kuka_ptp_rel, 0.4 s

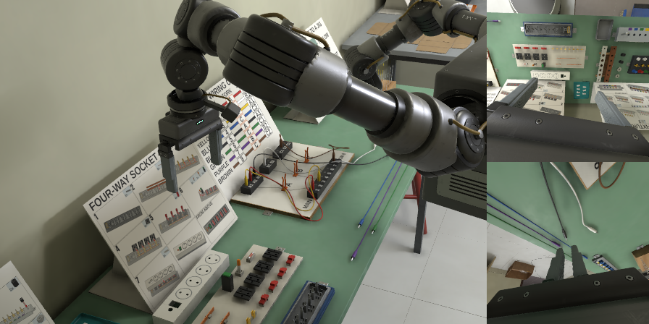R joints 93 33 -133 79 -72 -2 -114, 526 -462 98, -11 -41 -91, 95 -31 3, 15. L joints 150 51 -142 103 -83 32 127, 450 471 429, 0 0 -100, 0 100 0, 110. Torso joints 800. Base. Camera -252 1170 998, 56 -67 -49, -78 -62 -5

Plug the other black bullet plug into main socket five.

R: PTP_REL {A1 -1.66, A2 -0.41, A3 -1.54, A4 -1.59, A5 0.40, A6 -0.86, A7 -2.43}
L: PTP_REL {A1 0.00, A2 0.01, A3 -0.06, A4 -0.13, A5 -0.01, A6 0.02, A7 -0.15}
